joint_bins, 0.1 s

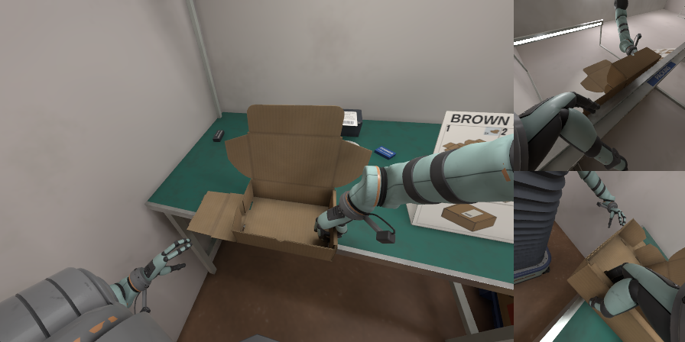R joints 127 13 -135 83 -6 34 84, 454 65 815, 8 -20 -98, -34 91 -22, 4, tips 12 33 103, 21 49 104, 4 49 101. L joints -18 0 55 90 153 -101 -74, 228 435 720, 81 -27 -52, -50 16 -85, 81, tips 12 10 103, 18 -87 105, 4 -89 106. Torso joints 189. Base. Head 34 35. Camera 167 50 1311, 56 45 -69, 54 -83 -11

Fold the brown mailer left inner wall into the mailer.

128 128 128 128 128 128 128 0 128 128 128 128 128 128 128 128 128 128 128 128 127 128 128 127 255 128 128 128 128 128 128 128 128 128 128 128 128 128 128 128
